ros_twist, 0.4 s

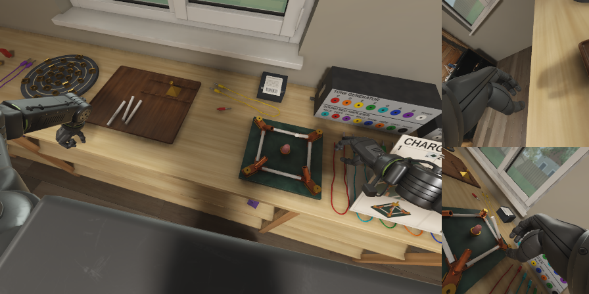R 454 -273 195, 31 14 -94, 86 39 34, 20, tips 12 23 104, 20 56 105, 6 55 105, -8 34 56, -18 33 50. L 381 639 56, -1 0 -100, 52 -86 0, 20, tips 13 -23 104, 20 -56 105, 5 -55 105, -8 -34 55, -18 -33 50. Base. Head 12 60. Camera 120 22 694, 49 10 -87, 21 -98 0

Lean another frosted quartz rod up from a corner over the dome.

right_twist: {linear: {x: -0.002, y: -0.011, z: -0.003}, angular: {x: 0.01, y: 0.00, z: 0.00}}
right_gripper: {position: 0.020}
right_thumb: {thumb_x: 0.000, thumb_y: 0.000, thumb_z: 0.000}
right_index: {index_x: 0.000, index_y: 0.000, index_z: 0.000}
right_middle: {middle_x: 0.000, middle_y: 0.000, middle_z: 0.000}
right_ring: {ring_x: 0.000, ring_y: 0.000, ring_z: 0.000}
right_little: {little_x: 0.000, little_y: 0.000, little_z: 0.000}
left_twist: {linear: {x: -0.002, y: -0.010, z: 0.008}, angular: {x: 0.01, y: 0.00, z: 0.00}}
left_gripper: {position: 0.020}
left_thumb: {thumb_x: 0.000, thumb_y: 0.000, thumb_z: 0.000}
left_index: {index_x: 0.000, index_y: 0.000, index_z: 0.000}
left_middle: {middle_x: 0.000, middle_y: 0.000, middle_z: 0.000}
left_ring: {ring_x: 0.000, ring_y: 0.000, ring_z: 0.000}
left_little: {little_x: 0.000, little_y: 0.000, little_z: 0.000}
cmd_vel: {linear: {x: 0.006, y: 0.077}, angular: {z: -0.253}}
head: {pan: 0.00, tilt: 0.00}
